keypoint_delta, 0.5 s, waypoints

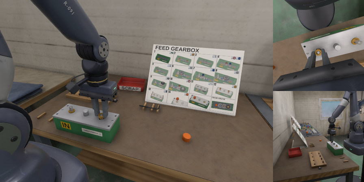R -117 304 390, 0 100 0, -96 0 27, 22. Base. Camera 394, 1 48 88, 100 -2 0

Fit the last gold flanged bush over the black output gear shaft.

R499512500481499506521499494 B500500500
